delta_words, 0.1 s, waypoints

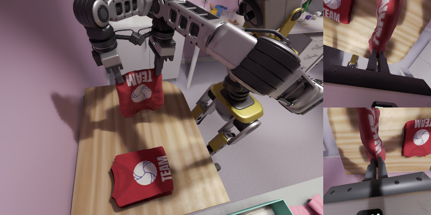R -128 349 403, 13 99 6, 37 1 -93, 7. L 3 349 453, -8 100 -3, -37 0 93, 6. Base. Camera 1455, 4 78 62, 100 -5 0

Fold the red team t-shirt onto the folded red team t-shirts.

R right 0 tipaway 0 close 2 L near 1 tipaway 0 close 1 B513501577
